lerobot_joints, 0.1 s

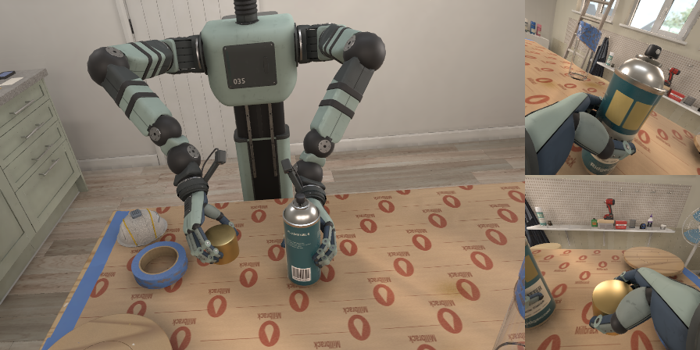R joints 106 24 50 87 16 23 10, 666 -53 73, 29 66 -69, 91 -41 0, 55, tips 13 6 104, 18 71 105, 4 75 105, -10 75 102. L joints 103 14 36 86 9 56 49, 696 93 72, 75 -59 -30, -62 -79 0, 57, tips 12 -5 104, 17 -74 105, 4 -76 105, -10 -76 102. Torso joints 777. Camera 1225 69 579, -84 -5 -54, 0 100 -9
{"right_j1.pos": 105.9, "right_j2.pos": 23.8, "right_j3.pos": 50.2, "right_j4.pos": 87.2, "right_j5.pos": 15.9, "right_j6.pos": 23.3, "right_j7.pos": 10.4, "right_grip.pos": 68, "right_thumb_x.pos": 12.8, "right_thumb_y.pos": 6.1, "right_thumb_z.pos": 104.3, "right_index_x.pos": 17.7, "right_index_y.pos": 71.3, "right_index_z.pos": 105.0, "right_middle_x.pos": 3.9, "right_middle_y.pos": 75.4, "right_middle_z.pos": 105.3, "right_ring_x.pos": -10.1, "right_ring_y.pos": 75.0, "right_ring_z.pos": 102.1, "left_j1.pos": 103.0, "left_j2.pos": 14.1, "left_j3.pos": 36.2, "left_j4.pos": 86.1, "left_j5.pos": 9.4, "left_j6.pos": 56.3, "left_j7.pos": 48.7, "left_grip.pos": 71, "left_thumb_x.pos": 12.2, "left_thumb_y.pos": -4.7, "left_thumb_z.pos": 104.2, "left_index_x.pos": 17.5, "left_index_y.pos": -73.6, "left_index_z.pos": 105.2, "left_middle_x.pos": 3.6, "left_middle_y.pos": -75.6, "left_middle_z.pos": 105.2, "left_ring_x.pos": -10.5, "left_ring_y.pos": -76.0, "left_ring_z.pos": 101.9, "t1.pos": 776.5}

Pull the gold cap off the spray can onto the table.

{"right_j1.pos": 102.0, "right_j2.pos": 22.8, "right_j3.pos": 48.4, "right_j4.pos": 85.1, "right_j5.pos": 11.8, "right_j6.pos": 24.8, "right_j7.pos": 8.7, "right_grip.pos": 50, "right_thumb_x.pos": 14.3, "right_thumb_y.pos": 40.1, "right_thumb_z.pos": 97.3, "right_index_x.pos": 17.0, "right_index_y.pos": 54.0, "right_index_z.pos": 103.3, "right_middle_x.pos": 3.3, "right_middle_y.pos": 64.1, "right_middle_z.pos": 104.3, "right_ring_x.pos": -9.2, "right_ring_y.pos": 69.0, "right_ring_z.pos": 102.1, "left_j1.pos": 96.7, "left_j2.pos": 15.4, "left_j3.pos": 50.5, "left_j4.pos": 83.5, "left_j5.pos": 26.2, "left_j6.pos": 62.9, "left_j7.pos": 52.2, "left_grip.pos": 53, "left_thumb_x.pos": 14.9, "left_thumb_y.pos": -38.7, "left_thumb_z.pos": 98.4, "left_index_x.pos": 16.9, "left_index_y.pos": -54.0, "left_index_z.pos": 103.4, "left_middle_x.pos": 3.3, "left_middle_y.pos": -64.5, "left_middle_z.pos": 104.1, "left_ring_x.pos": -9.9, "left_ring_y.pos": -69.8, "left_ring_z.pos": 101.9, "t1.pos": 776.6}
